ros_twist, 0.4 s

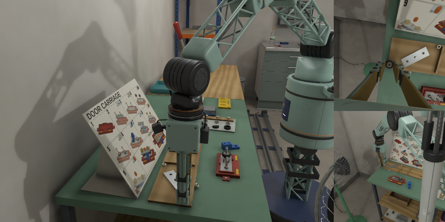R 583 850 849, 0 0 -100, 0 -100 0, 31. Base. Camera 505 1465 1338, 19 -91 -36, -98 -20 -1

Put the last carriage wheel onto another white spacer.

twist: {linear: {x: -0.091, y: -0.145, z: 0.061}, angular: {x: 0.00, y: 0.00, z: 0.00}}
gripper: {position: 0.022}
cmd_vel: {linear: {x: 0.000, y: 0.000}, angular: {z: 0.000}}
